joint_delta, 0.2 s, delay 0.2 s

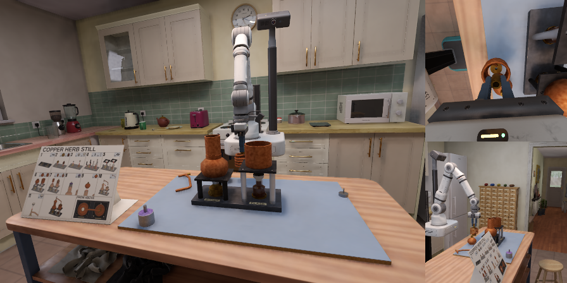R joints -5 14 134 0 32 94, 419 32 164, 0 0 -100, 100 2 0, 20. Torso joints 583. Base. Camera 1360 196 402, -93 -30 -20, -29 95 -7

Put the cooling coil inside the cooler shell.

R483430398499671476492
